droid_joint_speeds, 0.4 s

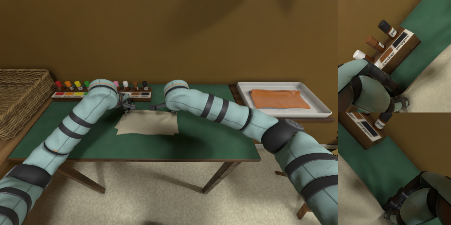R joints 79 29 -57 90 66 -104 102, 609 -12 25, 0 0 -100, 100 0 0, 0, tips 10 34 104, 18 39 104, 4 45 104. L joints 53 36 -23 102 61 -109 75, 611 181 26, 0 0 -100, -100 0 0, 0, tips 15 -30 104, 18 -41 105, 3 -37 105. Torso joints 146. Base. Head 0 34. Camera 217 1 470, 65 0 -76, 0 -100 0

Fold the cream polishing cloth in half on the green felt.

[0.00, 0.00, 0.00, -0.01, -0.01, 0.01, -0.01, 1.00, 0.000, 0.000, 0.000, 0.000, 0.000, 0.000, 0.000, 0.000, 0.000, 0.00, 0.00, -0.01, -0.01, -0.01, 0.01, 0.00, 1.00, 0.000, 0.000, 0.000, 0.000, 0.000, 0.000, 0.000, 0.000, 0.000, 0.000, 0.000, 0.000, 0.000, 0.00, 0.00]
